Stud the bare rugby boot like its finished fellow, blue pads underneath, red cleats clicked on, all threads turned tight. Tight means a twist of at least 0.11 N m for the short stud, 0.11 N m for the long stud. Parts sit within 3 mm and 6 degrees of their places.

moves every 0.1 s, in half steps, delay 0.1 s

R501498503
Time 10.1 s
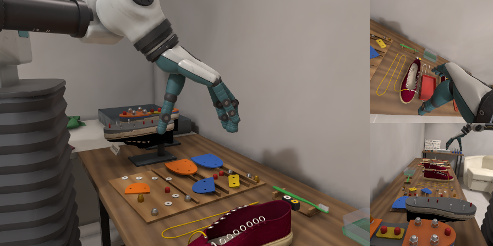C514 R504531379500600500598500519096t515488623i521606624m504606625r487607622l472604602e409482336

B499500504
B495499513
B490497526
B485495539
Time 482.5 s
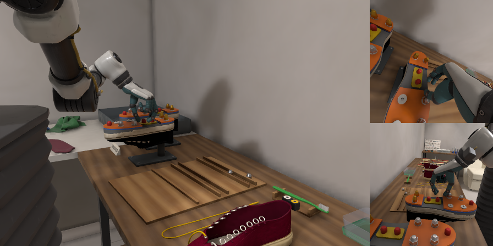C514 R464560517500600500599500512020t516530624i524565625m506566625r490540566l478539559e434526433

R470498483t498498501
R465500498t498495501
R465500513t499493501
R478498526t502491502
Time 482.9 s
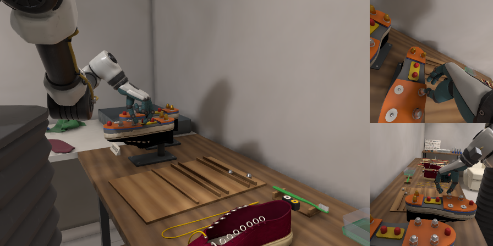C514 R460560514500600500599500512015t511535623i524565625m506566625r490540566l478539559e431527433

R491498535t505490502
R511496534t509495502
R527494520t508500500
R534494500t505503500
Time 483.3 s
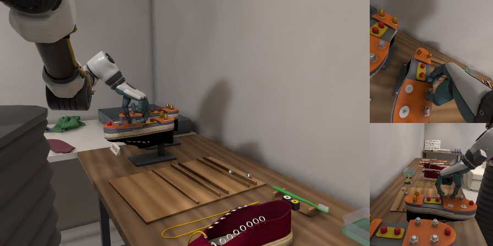C514 R459560520500600500599500512027t515523625i524565625m506566625r490540566l478539559e432522437

R528494482t500504499
R513496471t498504499
R496496464t496503499
R482498468t494501500
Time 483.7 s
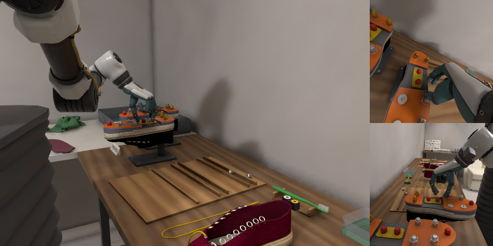C514 R464560517500600500599500512021t519529624i524565625m506566625r490540566l478539559e434526434

R469500480t494498500
R463500495t495495501
R464500512t497492502
R477498528t500491502
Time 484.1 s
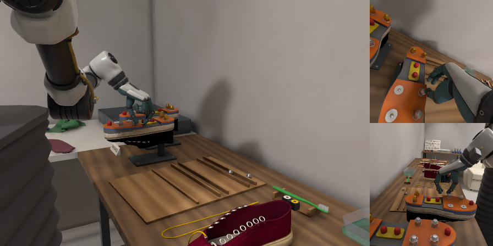C514 R460560514500600500599500512016t511534622i524565625m506566625r490540566l478539559e431527433

R494498534t504492502
R512496532t507496501
R525494518t508501501
R532494501t506504500
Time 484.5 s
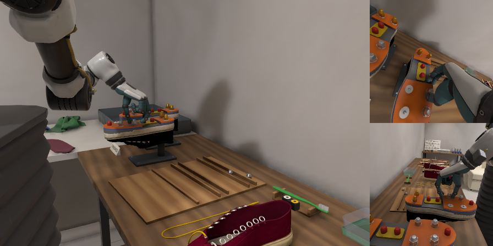C514 R459560520500600500599500512029t513521625i524565625m506566625r490540566l478539559e432522437

R528494482t503505500
R513496469t500506499
R498496463t497505499
R483498466t492503499
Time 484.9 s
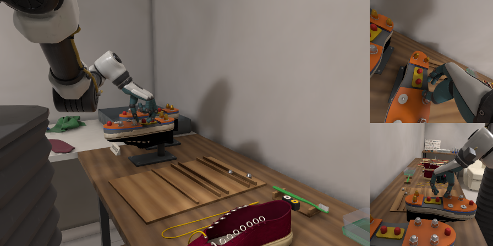C514 R464560518500600500599500512024t523527625i524565625m506566625r490540566l478539559e434525435

R469498480t492499500
R463500495t493496501
R463500514t495492502
R475500527t499490502
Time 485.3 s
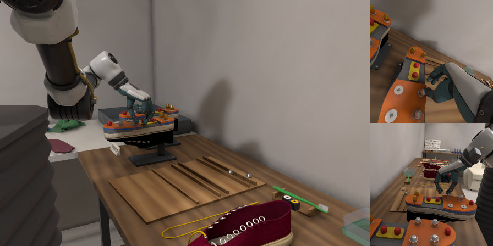C514 R460560514501600500599499512015t512536623i524565625m506566625r490540566l478539559e431527433

R492500533t504489502
R508498531t510492502
R524496522t511499501
R533494503t509504500
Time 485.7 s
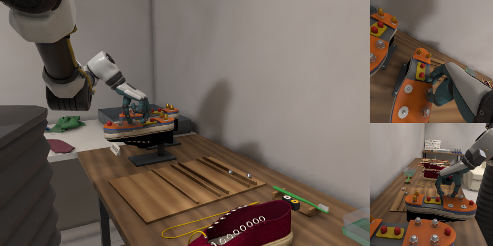C514 R458560519500600500599500512030t510521625i524565625m506566625r490540566l478539559e431523436

R529494485t505507499
R515494469t502508499
R498496463t499506499
R482498468t494503500
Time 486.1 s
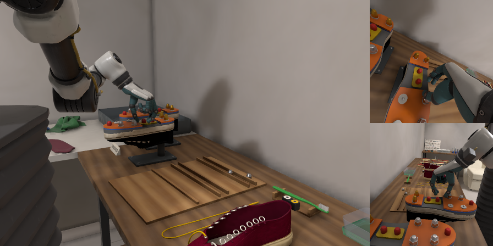C514 R464560517500600500599500512022t523529624i524565625m506566625r490540566l478539559e434526433

R469500480t493500500
R463500497t493496501
R465500515t494491502
R476498530t498488503
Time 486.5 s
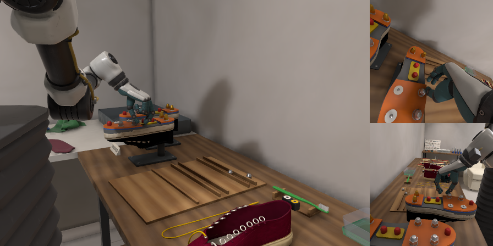C514 R460560514501600500599499512012t513538622i524565625m506566625r490540566l478539559e431527433

R491498537t503486503
R506498536t509483504
R518500528t515484504
R523500513t519487504
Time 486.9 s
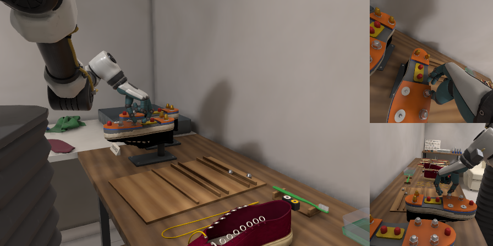C514 R460560518501600499599499512019t499532621i524565625m506566625r490540566l478539559e432522436

R522500497t524493504
R512500485t529498503
R498502476t529504502
R480504478t527508500
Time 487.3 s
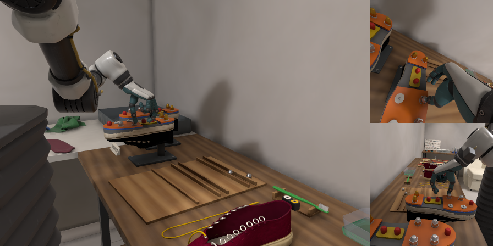C514 R465559516500600499599500513033t508517625i524565625m506566625r490540566l478539559e435526434

R466506488t523509499
R462506505t518507498
R463506525t514503499
R473504539t513498500
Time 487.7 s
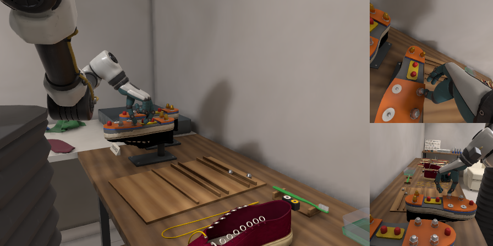C514 R461560513500600499599500512019t519531624i524565625m506566625r490540566l478539559e432528432

R487502548t515494501
R503502546t520490502
R518502538t525490502
R523502523t531493502
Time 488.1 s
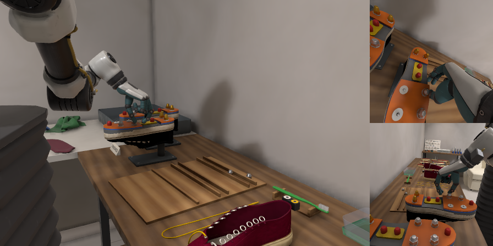C514 R461560517501600498599500513021t503529623i524565625m506566625r490540566l478539559e433522437

R521502507t534498501
R511502493t535504500
R498504482t534508499
R483506483t530512497
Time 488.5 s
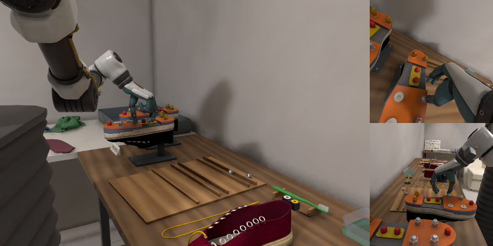C514 R464559516500600499599500514032t510519625i524565625m506566625r490540566l478539559e435526434

R469506493t524513497
R462506510t519510497
R463504527t516505498
R469504533t515499499
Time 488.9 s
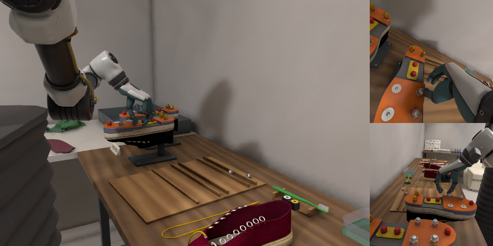C514 R461560513500600499599500513017t520534623i524565625m506566625r490540566l478539559e432528432

Rt516493501
Rt518489502
Rt519487503
Rt520484503
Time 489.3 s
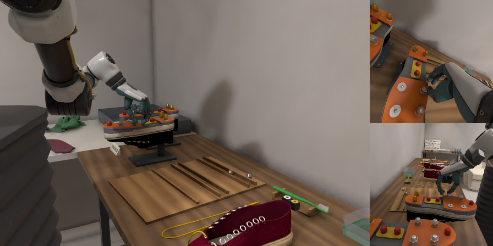C514 R459560514501600499599499512011t512540621i524565625m506566625r490540566l478539559e431526434

R484500520t521482503
R489500530t522480504
R496500541t522479504
R507500541t525479503
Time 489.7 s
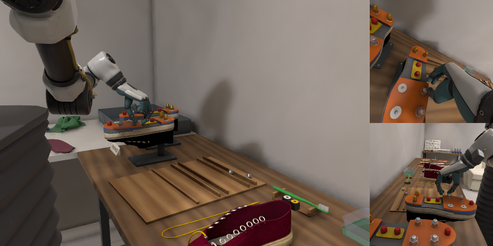C514 R460560515501600499599499512014t509537621i524565625m506566625r490540566l478539559e431525434

R516502533t528482503
R517502517t532487502
R513502500t534493502
R501504485t534499501
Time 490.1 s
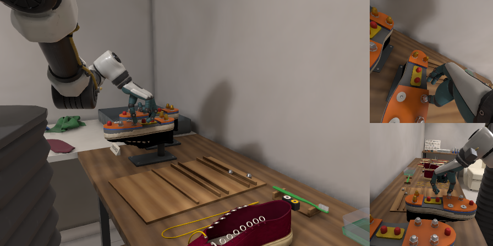C514 R464560517500600498599500514033t503518624i524565625m506566625r490540566l478539559e435524436

R486506480t532504500
R471508487t527507498
R460508498t522507498
R460506517t517503498
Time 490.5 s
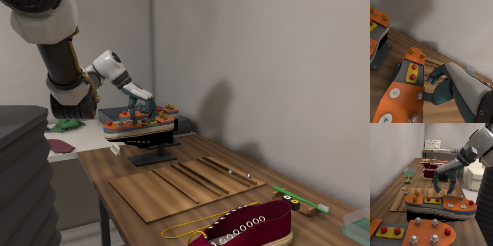C514 R463560513500600499599500513025t519526625i524565625m506566625r490540566l478539559e433528432

R463506531t515499500
R466506528t515494501
R469506521t517490502
R475508516t519487503
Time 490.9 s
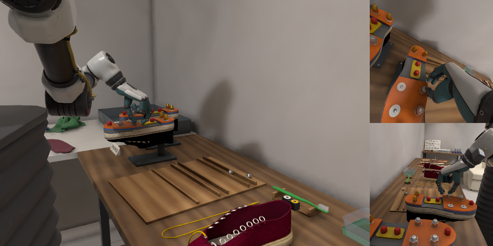C514 R459560514501600499599499512014t513537622i524565625m506566625r490540566l478539559e431526433

Rt515492501
R499498502t492500500
Rt489502500
Rt487503500
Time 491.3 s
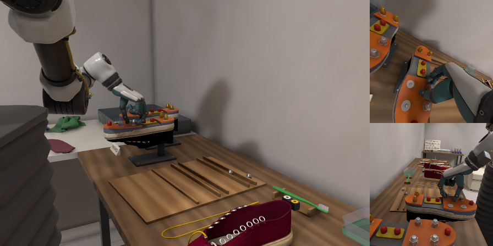C514 R455561517500600500599500512026t527525625i524565625m506566625r490540566l478539559e429525434

R498492495t491503499
R496482499t492502499
R496472499t496501499l501500501
R498468499t499500500
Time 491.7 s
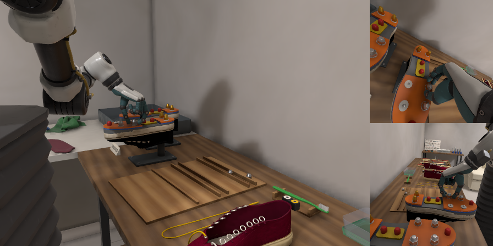C514 R456560516500600500599500512022t515528624i524565625m506566625r490540566l478539559e429525434

R499470497
R499474497
R499486497t501500500
R498502499
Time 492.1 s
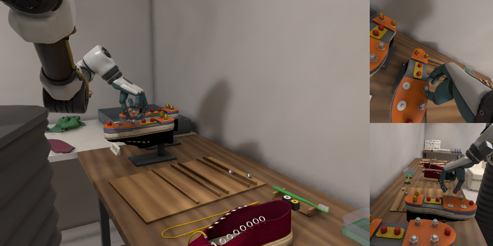C514 R456555516500600500599500512022t514528624i524565625m506566625r490540566l479539560e429524434

R499516497
R499522497
R499522497
R499520497
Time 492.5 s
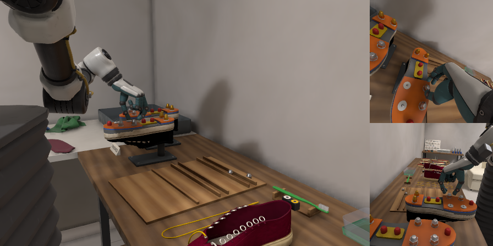C514 R456558516500600500599500512022t515528624i524565625m506566625r490540566l479539560e429525434

R499514497
hold
hold
hold
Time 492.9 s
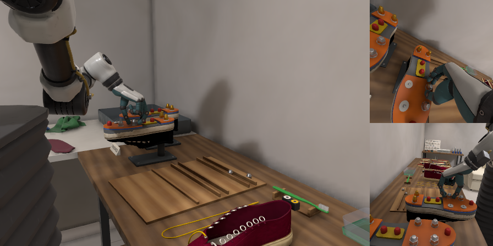C514 R456561516500600500599500512022t515528624i524565625m506566625r490540566l479539560e429525434

Rt500503500i499499500m500499500
Rt501510498i499495499m500496499r500500498l500500498
R497496497500476500500t500504499i499498499m500498499r500500499l500500499
R499498497500432500500t501511497i499495499m500495498r500501498l500500498
R501496498500396500500t500497501i500502501m500502501r500500501l500500501
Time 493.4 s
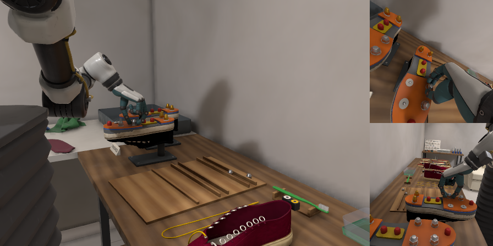C514 R455561517500600500595500532015t515533623i523562624m506562624r490540565l479539558e430529430

R501496496500382500500
R501494498502380501500t499495501i501503501
R500496500502380501500
R498496499502382501500t499499500
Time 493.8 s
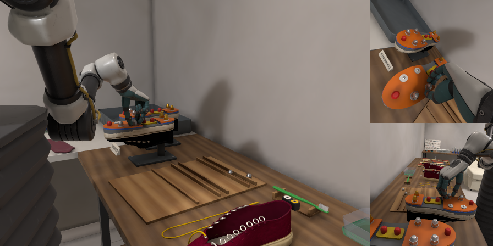C514 R456561516500600499542501591021t515528625i524564625m506565625r490540566l479539559e439539419

R496496499502380501500t500501500
R494496498500380500500
R496496499499380502500t500501500
R496496499501406503500
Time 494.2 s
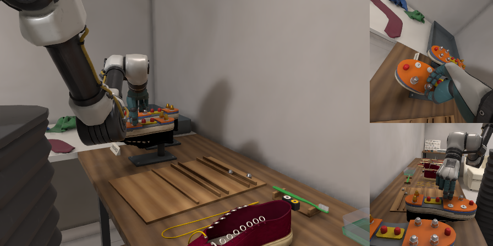C514 R456561516501600500470501595021t515529625i524564625m506565625r490540566l479539559e453539419

R499494497501450503500
hold
R497494497499498502500
hold
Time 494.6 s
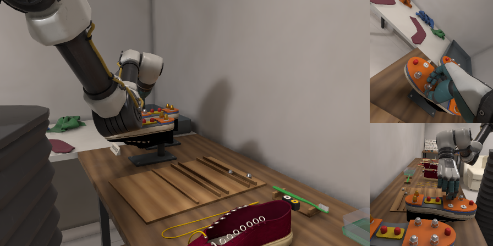C514 R456561516500600500441500581020t515529625i524564625m506565625r490540566l479539559e461534423

hold
Rt500505500i500495500m500495500
hold
Rt500505500i500494500m500495500
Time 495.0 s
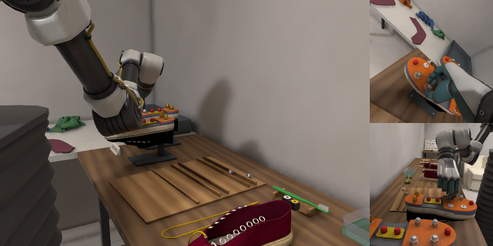C514 R456561516500600500441500581017t515531625i524562626m506562625r490540566l479539559e461534423

Rt500500499i500494500m500495500
Ri500499499m500495500
Ri499500499m500495500
Rt500507499i499496499m500499499
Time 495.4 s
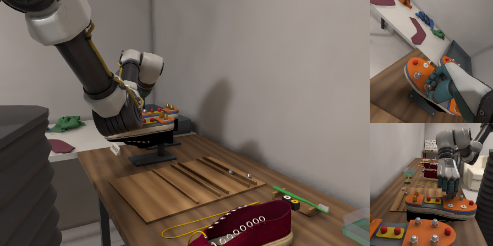C514 R456561517500600500441500581013t515530624i524559625m506557626r490540566l479539559e461534423

Rt501515496i499491498m500496497r500501498l500500498
R499498497500506500500t501516496i499491498r500500497
R499498497500542500500t502516495i498491497m499494497l501500497
R497498497501580498500t502517495i497490497m499494497r500500497
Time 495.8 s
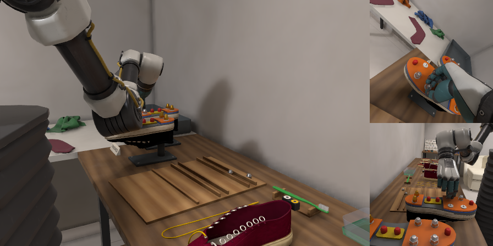C514 R456561517500600500445500583010t515532624i525558626m507557625r490540564l479539558e461534423

R497498497501604498500t503518494i497489496r500500497l501501498
R498498499500608500500t504520493i498488495m500493496r500500497l500500498
R498498499500610500500t505522492i498487495m500492496r500500497l500500498
R498498499499610497500t505523492i497487495m500491496l500500498
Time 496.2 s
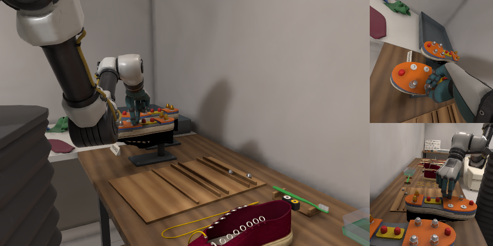C514 R456561516499600500521500598009t514533624i525557626m506556624r491540560l479539555e444540418

R498498499499608497500r500501497l500501498
R496498499499608497500m499492496l500501498
R496498499501608498500
R498498499500608500500m499492496r499501499l500501499
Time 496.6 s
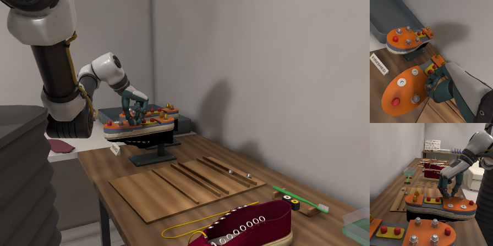C514 R456561516500600500582500557009t514533624i524557626m506556624r491541557l479541552e432534425

R497498501498606499500
R497498501498602499500
R498496499499588497500t506523492i498487495r500501499l500501499
R498496499500570500500
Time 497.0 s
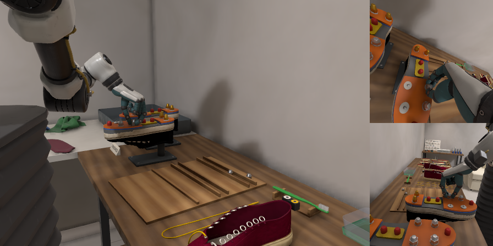C514 R456561516500600500600500491009t513533624i524557626m506556624r490542557l478542551e429520438

R497498501500558500500
R497496501499552502500
R500496500499534502500t508523491i496486494r500501500
hold
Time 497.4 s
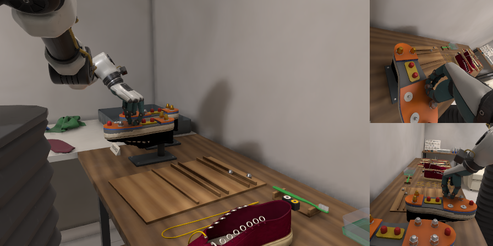C514 R456561516500600500591500458009t513533624i524557626m506556625r490542556l478542551e430505447

R500496500500504500500
hold
hold
hold
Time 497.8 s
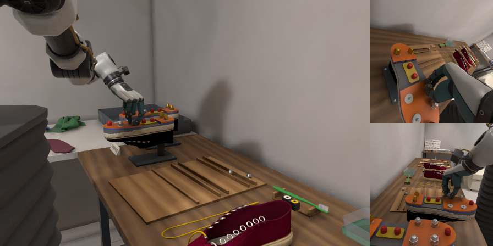C514 R456561516501600500590499456009t514533624i523558626m506556625r490543556l478542551e430504447

hold
Rt504514496i499490497m500495498
Rt501502500i500498500m500499500
Rt500498500i500502500m500502500
